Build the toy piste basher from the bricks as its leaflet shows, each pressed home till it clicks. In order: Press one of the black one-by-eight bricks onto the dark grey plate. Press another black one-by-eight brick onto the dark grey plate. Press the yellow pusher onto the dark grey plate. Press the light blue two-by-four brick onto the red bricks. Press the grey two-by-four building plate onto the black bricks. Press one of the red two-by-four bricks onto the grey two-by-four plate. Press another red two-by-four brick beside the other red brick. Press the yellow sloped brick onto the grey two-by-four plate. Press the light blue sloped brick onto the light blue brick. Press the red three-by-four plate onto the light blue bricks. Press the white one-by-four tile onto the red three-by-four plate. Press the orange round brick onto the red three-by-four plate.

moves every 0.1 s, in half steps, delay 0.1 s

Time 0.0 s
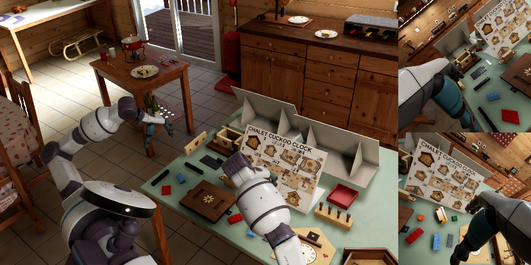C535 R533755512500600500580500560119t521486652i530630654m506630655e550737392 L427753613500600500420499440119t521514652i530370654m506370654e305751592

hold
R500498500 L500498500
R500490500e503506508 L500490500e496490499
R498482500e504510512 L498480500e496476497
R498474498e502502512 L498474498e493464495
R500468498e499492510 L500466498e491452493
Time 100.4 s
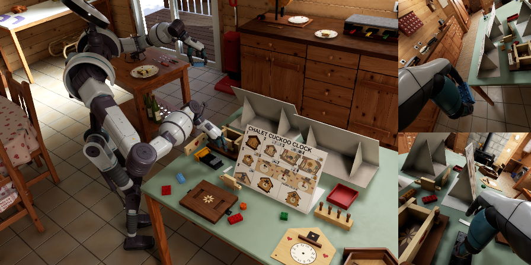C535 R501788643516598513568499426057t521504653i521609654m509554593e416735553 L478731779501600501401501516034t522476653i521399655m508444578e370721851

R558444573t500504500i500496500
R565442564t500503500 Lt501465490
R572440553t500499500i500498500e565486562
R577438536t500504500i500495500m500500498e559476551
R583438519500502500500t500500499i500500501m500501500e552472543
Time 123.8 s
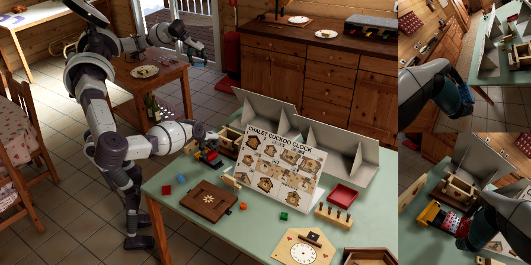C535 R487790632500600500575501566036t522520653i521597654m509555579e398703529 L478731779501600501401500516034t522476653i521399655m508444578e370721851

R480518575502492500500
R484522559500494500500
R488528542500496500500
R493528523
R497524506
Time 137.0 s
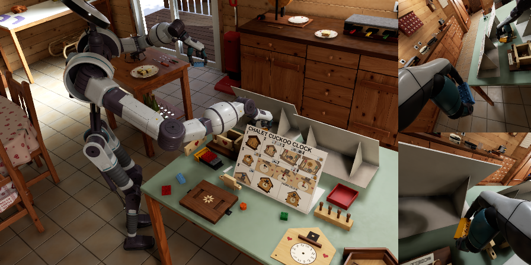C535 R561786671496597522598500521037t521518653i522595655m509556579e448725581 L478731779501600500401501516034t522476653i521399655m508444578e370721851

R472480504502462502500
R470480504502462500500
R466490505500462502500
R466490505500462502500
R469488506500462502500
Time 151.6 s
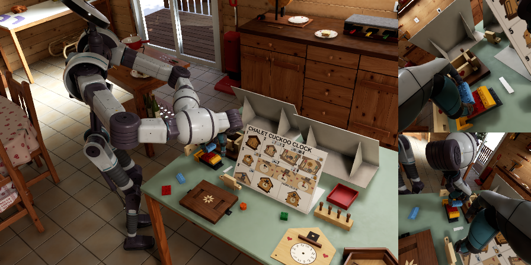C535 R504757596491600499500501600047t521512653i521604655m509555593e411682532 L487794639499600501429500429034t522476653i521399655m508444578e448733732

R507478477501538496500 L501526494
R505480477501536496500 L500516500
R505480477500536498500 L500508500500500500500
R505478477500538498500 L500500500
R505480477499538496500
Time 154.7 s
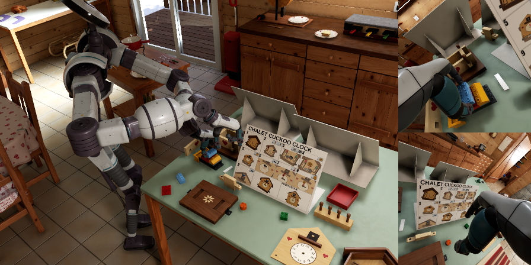C535 R512731567500600500599500511047t521512653i521604655m509555593e380678520 L487799638499600501429500430034t522476653i521399655m508444578e446735731

hold
L500502500
hold
hold
L500500500500502500500
hold
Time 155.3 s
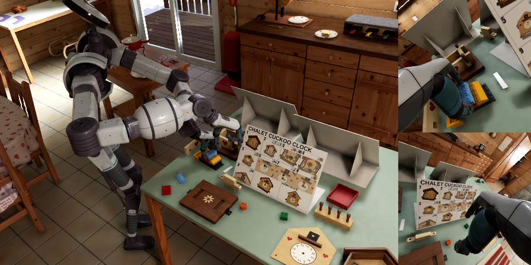C535 R512731567500600500599500511047t521512653i521604655m509555593e379678520 L487801638499600501428500431034t522476653i521399655m508444578e446736731

L500502500
hold
L500504500
L500504500
L500508500
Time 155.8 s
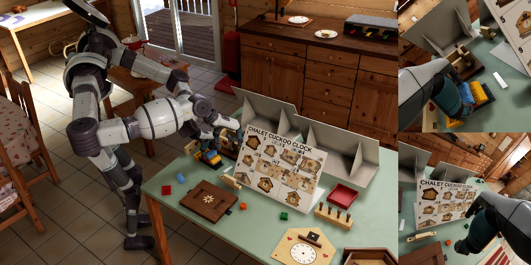C535 R512731567500600500599500511047t521512653i521604655m509555593e379678520 L487801638499600501427500431034t522476653i521399655m508444578e446736731

L500510500
L500514500
L500518500
L500522500
L500528500
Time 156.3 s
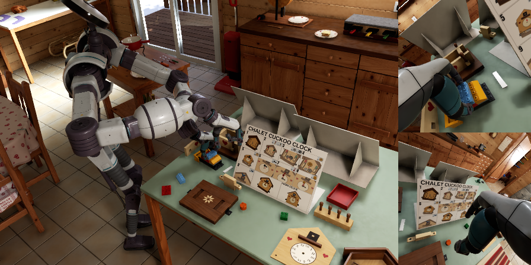C535 R512731567500600499599500511047t521512653i521604655m509555593e380678520 L487802638500600501427501431034t521476653i521399654m508444578e445737730

hold
L500524500
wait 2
L500516502
L500508502
L500504500
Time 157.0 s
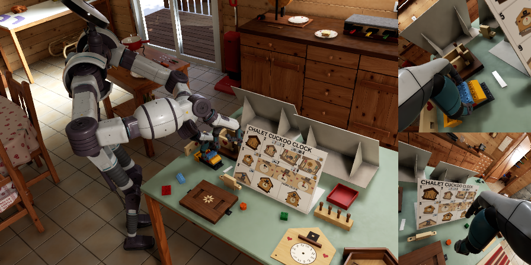C535 R512732567500600499599500511047t521512653i521604655m509555593e380678521 L487803638500600501427501431034t521476653i521399654m508444578e445737730

L500500500
L500500500
hold
hold
hold
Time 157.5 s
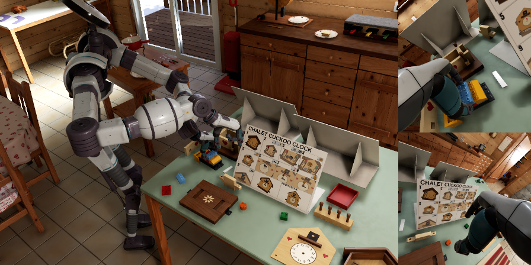C535 R512731567500600500599500511047t521512653i521604655m509555593e379678520 L487803638500600501427500431034t521476653i521399654m508444578e445737731

hold
hold
hold
L498502500
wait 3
R498488502500498500500t500498500i500502500 Lt501481496i502519498
R495478505500496500500 L500500500t500501500i500501500
R483488510500488500500 L500494500i500499500
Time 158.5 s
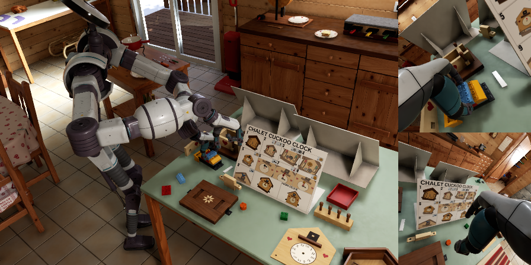C535 R512730567500600500599500511047t521512653i521604655m509555593e379678520 L487803638500600501427500431034t521476653i521399654m508444578e445737731

R468510520500478500500 L500486500e506488501
R459528526500470500500 L500476498t500499500i500499500
R455538528502466502500 L500468498t500501500
R453546528502464502500 L498464502t500504500i500496500m500500501
R456548530502464500500 L499462510500502500500t500510500i500494500m500501506
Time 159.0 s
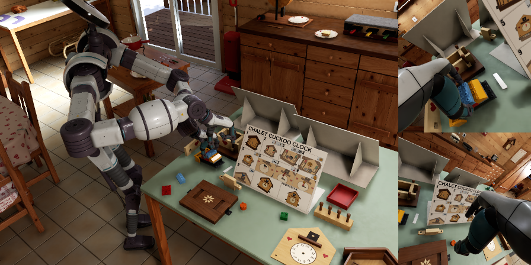C535 R504733573500600499595500532050t521510653i521606655m509555593e374678519 L487798637500600501427500431038t521479653i521396654m508444578e446735731

R456550530502464502500 L498460529500508500500i500496500m500500507
R456550530500462502500 L497456551500512500500t500506500i501500500m500500507e521468564
R456550530500462502500 L498450575500516500500i500503500m500500507e534432590
R456548530502464502500 L496450591500518502500i500503500m500501506e538404606
R455548528502464502500 L493454600501518504500i500503500m500501505e525414614
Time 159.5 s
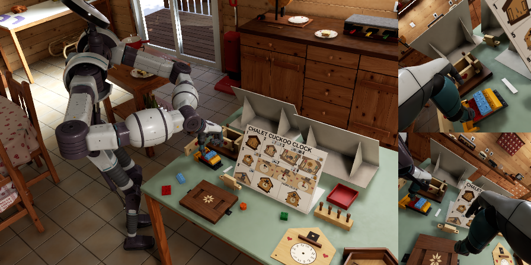C535 R492746580501600499579500562050t521510653i521606655m509555593e369678519 L486787647501600501422501437049t521488653i521393654m508445587e451726744

R455550528502464502500 L494458602501518504500t500499500e506442618
R457550528500464502500 L494460602500518502500e492456620
R457548528500464500500 L494458602500518502500i500501500m500500501e484458619
R455548528502464502500 L494458604500518502500e476456618
R455550528502464502500 L494460604500518502500e468458619
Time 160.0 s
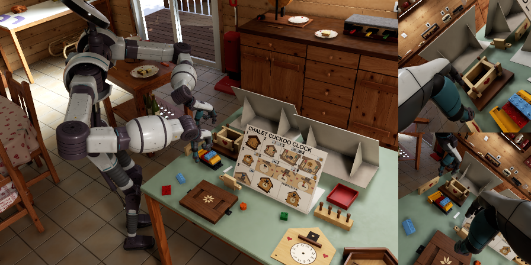C535 R480759588501600500554500584050t521510653i521606655m509555593e369679519 L485775674501600501412501452046t521488653i521396654m508446592e453710775

R457546528500464502500 L496458602500518502500e459454618
R455550528500464502500 L495460600500518502500e453456615
R458548530500464502500 L495458600500518502500e443456615
R457548528500464502500 L493458600500520502500e435458614
R457546528500464502500 L494456602498520500500e422470613
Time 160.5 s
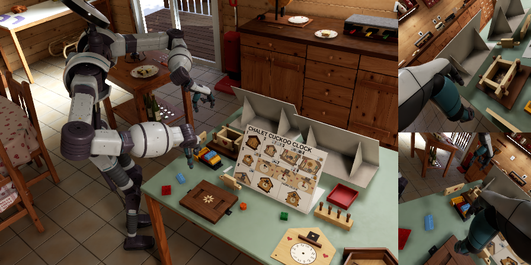C535 R468772596500600500523500597050t521510653i521606655m509555593e372681519 L483764701500600501405500467046t521488653i521396654m508446593e441698807

R455550528500462502500 L494462602498518500500e414478608
R458548530500464500500 L494460602500518500500e409472601
R459548528500464500500 L495456600500518500500e402462594
R457552526500464502500 L493460600498518502500e397464589
R461550523500466502500 L496456602498518500500e392466581
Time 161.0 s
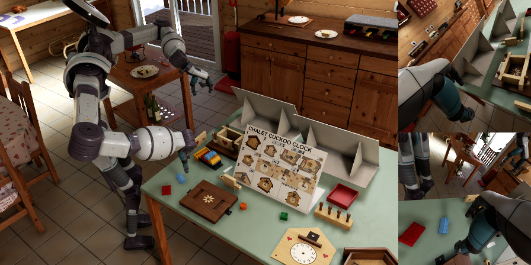C535 R457785603501600500489500599050t521510653i521606655m509555593e379683521 L482753729500600501401501485046t521488653i521396654m508446593e418690835

R465548523500468502500 L496460602500518500500e391470571
R472540520500472500500 L495458600500518500500e389470561
R480538515500478500500 L495458600498518500500e388474553
R485538508498484500500 L495460598498518500500e393480547
R491532505498490500500 L494462590498516500500e406484535
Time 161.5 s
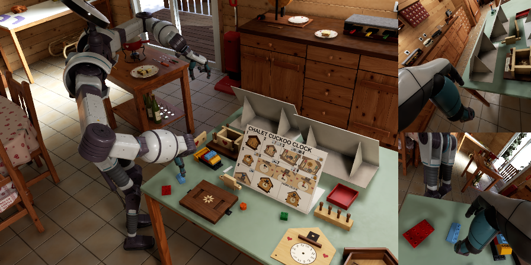C535 R448799609500600501461499592050t521510653i521606655m509555593e389688524 L480740758500600500400500504046t521488653i521396654m508446593e383680855

R496526501 L497466579500514500500e419486527
R500514500 L499472567500512500500
L497480555500508502500
L497484541
R502500500 L500488528500502500500
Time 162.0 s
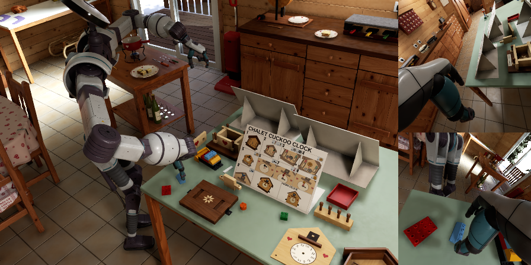C535 R447803609500600500458500591050t521510653i521606655m509555593e391689524 L479733776500600500401500515046t521488653i521396654m508446593e369678860

L500494514
L501498506
hold
hold
R501512504
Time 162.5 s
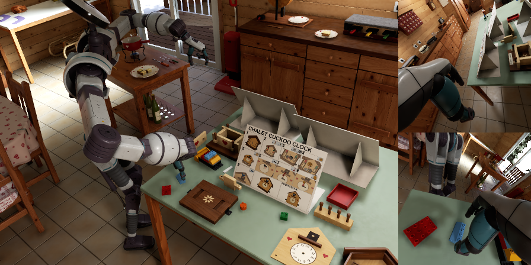C535 R447803609500600500458500591050t521510653i521606655m509555593e391689524 L479731780500600500401500516046t521488653i521396654m508446593e365678860

R501526506
R501538506500500502500
R500540502
R500532502
R500522500
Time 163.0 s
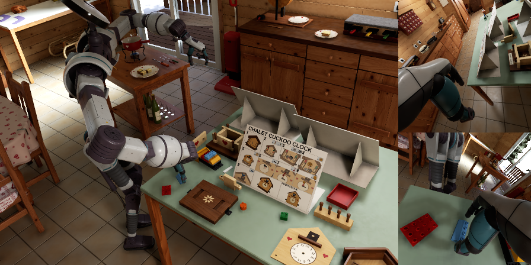C535 R447810610499600500458500591050t521510653i521606655m509555593e395692526 L479732780500600500401500516046t521488653i521396654m508446593e365678860

hold
hold
R500500500
Rt500503500i500496500
Rt500505500i500495500
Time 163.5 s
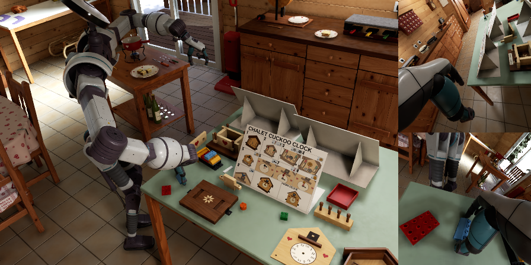C535 R447813610499600500458500591049t521510653i521606655m509555593e396694527 L479731780500600500401500516046t521488653i521396654m508446593e365678860

hold
Rt500504500i500495500
Rt500504500i500495500
Ri500495500
Rt500504500i500495500
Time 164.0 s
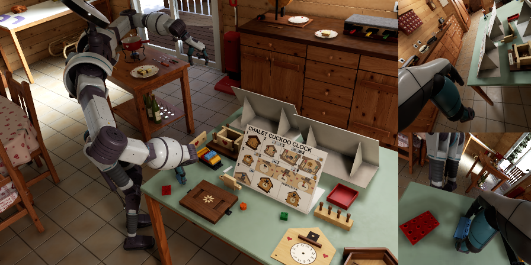C535 R447813610499600500458500591040t521517653i521599655m509555593e396693527 L479732780500600500401500516046t521488653i521396654m508446593e365678860

Rt500505500i501494500
Rt502519497i503481497m500500497
Rt503532493i505468493m500499496
Rt503536492i505465492
Rt503537491i505463491m500500496
Rm500500496
Rt503537491m500500496
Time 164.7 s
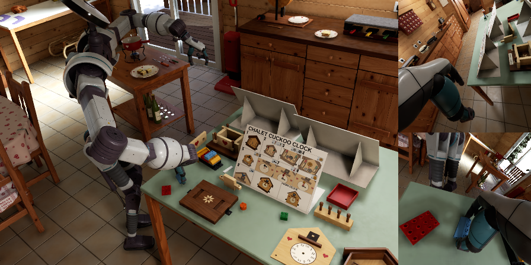C535 R447813610499600500458500591035t521519653i521596654m509554586e396693527 L479731780500600500401500516046t521488653i521396654m508446593e365678860

Rm500500496
R500494500
R500480500500502500500m500500496
R500466500500510500500
R500456500500520500500m500501497
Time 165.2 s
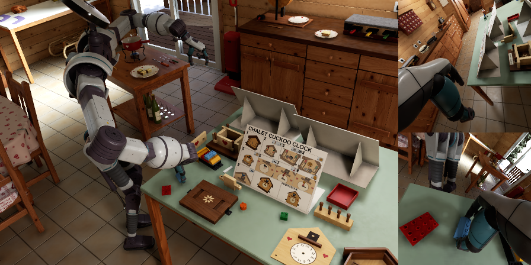C535 R447809610500600500461500592035t521520653i521596654m509554581e394692525 L479732780500600500401500516046t521488653i521396654m508446593e365678860

R500448500500526500500
R504438503500532500500
R509434509500536500500
R517436518500538500500
R528444527500536500500
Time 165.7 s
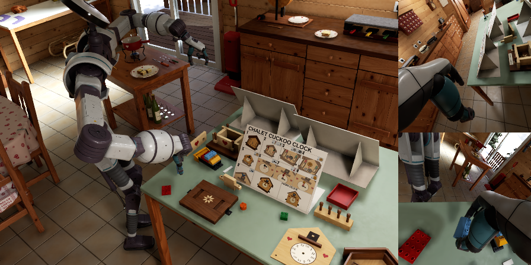C535 R449793612499600500490500600036t521520653i521596654m509555579e382686521 L479731780500600500401500516046t521488653i521396654m508446593e365678860

R537454533500536500500
R544466541502538498500
R547476546502538498500e525496507
R549488548500536498500e536500509
R555492551500538498500e546504514
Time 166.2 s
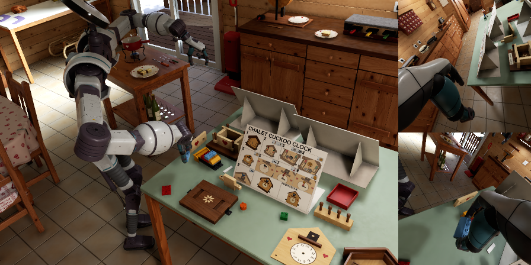C535 R459785621499600500520500598036t521520653i521596654m509555579e384685522 L479732780500600500401500516046t521488653i521396654m508446593e366678860

R551498552500538500500
R549506550500538498500
R551506550500536498500
R551510548500536498500
R546512544500534498500
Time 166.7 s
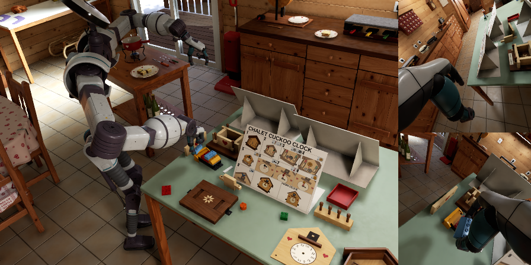C535 R473785635498600500553501585036t521520653i521596654m509555579e397687526 L479731780500600500401500516046t521488653i521396654m508446593e366678860

R542514539500532498500
R535518532499528496500
R528522527499522496500
R517526518500514498500
R507528507
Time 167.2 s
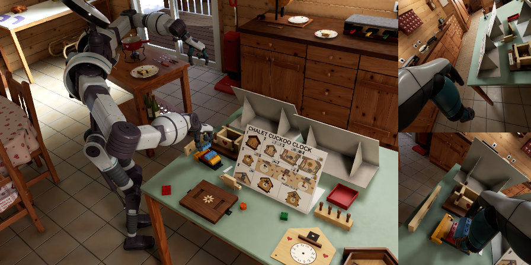C535 R482789645499600500572501569036t521520653i521596654m509555579e409693533 L479732780500600500401500516046t521488653i521396654m508446593e366678860

R502524500
hold
hold
hold
hold
R501510504
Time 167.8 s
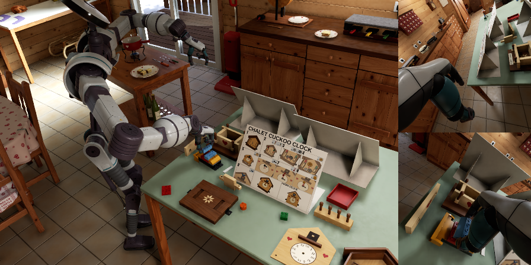C535 R483793645499600500573501568036t521520653i521596654m509555579e411696534 L479731780500600500401500516046t521488653i521396654m508446593e365678860

R501520506
R499526504
R498528502
R500524500
R500518500
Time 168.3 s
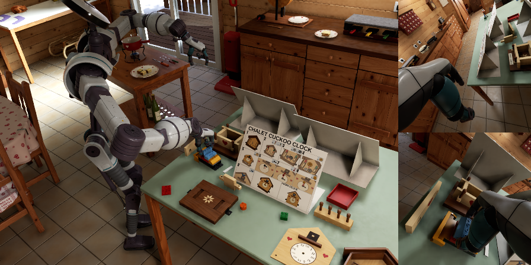C535 R482798646499600500573501568036t521520653i521596654m509555579e412698535 L479732780500600500401500516046t521488653i521396654m508446593e366678860

hold
hold
R500500500
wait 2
R502500498
hold
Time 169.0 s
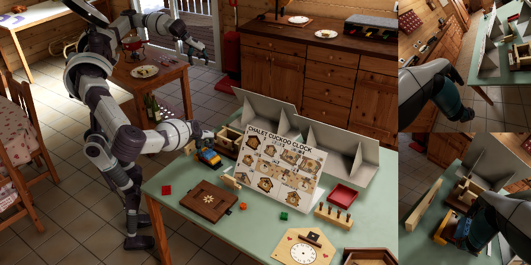C535 R483800646499600500573501568036t521520653i521596654m509555579e412699535 L479732780500600500401500516046t521488653i521396654m508446593e365678860

R502500498500502500500
R502500498
R502502498
hold
R500504500
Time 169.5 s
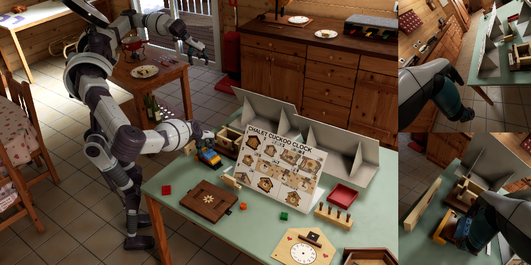C535 R483801645499600500574501568036t521520653i521596654m509555579e412699535 L479731780500600500401500516046t521488653i521396654m508446593e365678860

R500508500
R500512500e506498503
R498518500
R498522500
R498526500
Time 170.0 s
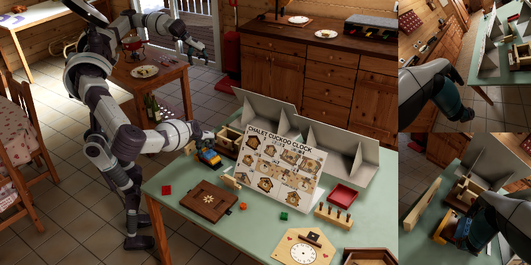C535 R483801645500600500574500568036t521519653i521596654m509555579e413699536 L479731780500600500401500516046t521488653i521396654m508446593e366678860

R498526500
R498524500
hold
hold
R498516500
R498508500
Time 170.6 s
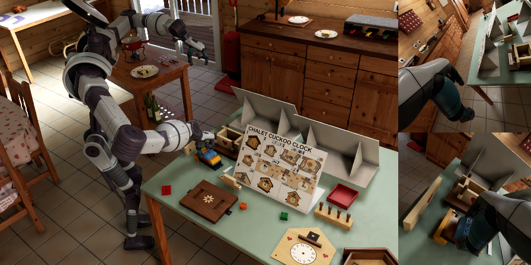C535 R483802645500600500574500567036t521519653i521596654m509555579e413700536 L479732780500600500401500516046t521488653i521396654m508446593e366678860

R498504500
R498500500
hold
R500500500
hold
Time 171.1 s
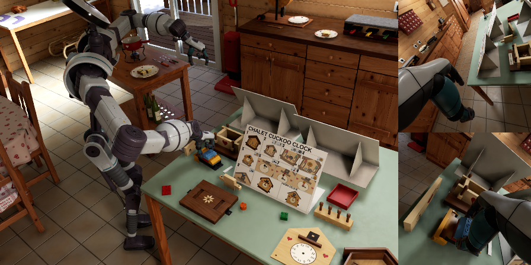C535 R483802645499600500574500568036t521519653i521596654m509555579e413700536 L479731780500600500401500516046t521488653i521396654m508446593e365678860

hold
Rt502528494i504472494
Rt501510499i501490499
Rt500499500i500501500
hold
Ri500501500
Rt500500499
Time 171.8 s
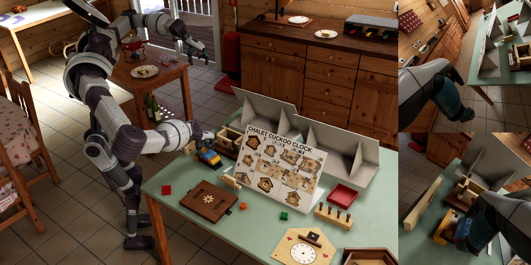C535 R483802645499600500574500568040t521516653i521598654m509555579e413699536 L479731780500600500401500516046t521488653i521396654m508446593e365678860

Rt500498500i500502500
Rt500493500i500506500m500499504
Ri500507500m500500507
Rt500497500i500504500m500500507
R500500500t501500500i501500500m500500508
R500488500t500502500i500499500m500500507
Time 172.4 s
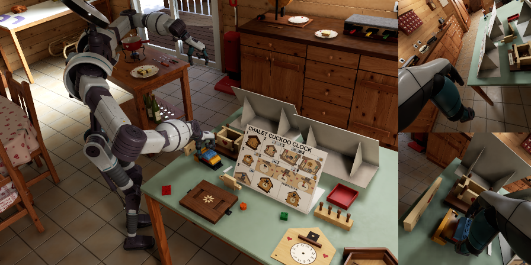C535 R483802645499600500574500568049t521510653i521605654m509555586e413699536 L479731780500600500401500516046t521488653i521396654m508446593e365678860

R500476500i500499500
R500466500t500501500
R498462500
R500466500
R500478500
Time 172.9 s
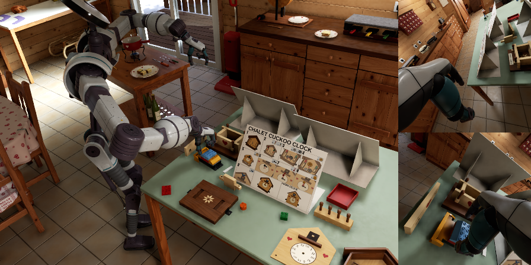C535 R483794645500600500574500568047t521512653i521604654m509555592e411697534 L479731780500600500401500516046t521488653i521396654m508446593e365678860

R500490500
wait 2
R500500500
Rt500497501i500504501
Rt501490501i500512501
Rt500481500i500519499
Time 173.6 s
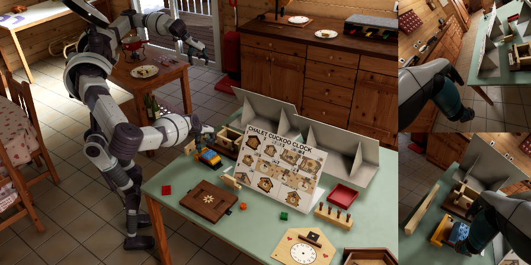C535 R483792645499600500574500568048t521511653i521605655m509555592e411696534 L479731780500600500401500516046t521488653i521396654m508446593e365678860

Rt501479498i501517498
Rt500485498i500514498
hold
hold
Ri500501500
